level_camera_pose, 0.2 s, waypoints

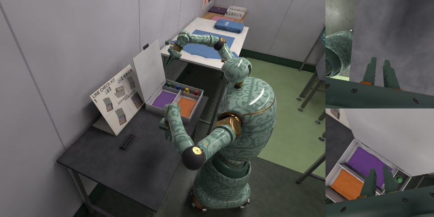R 75 684 1244, -44 89 -13, -37 -5 93, 16. L 87 861 721, 1 100 0, -91 1 42, 16. Base. Camera 1765, 4 66 75, 100 -6 0
R519671561456589487463495593016 L522715430501600500409501542016 B500500500

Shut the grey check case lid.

R513660561447584491477495597016 L523716416502600499409502541016
